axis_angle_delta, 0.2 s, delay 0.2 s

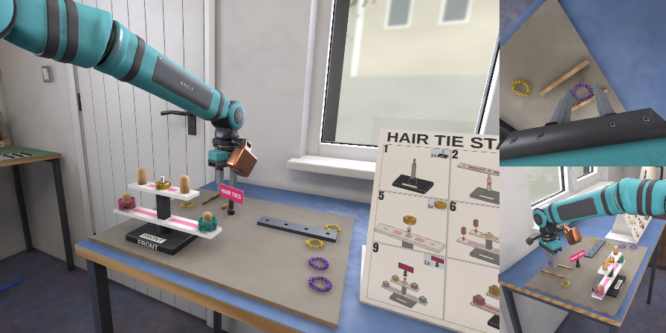R 822 -191 807, 0 0 -100, 91 -42 0, 38. Camera 124 -531 1059, 91 35 -23, 36 -93 3

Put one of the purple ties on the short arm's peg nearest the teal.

position: -7.3 -1.1 8.3; rotation: 0.10 0.04 0.99 0.5; gripper: 3.3
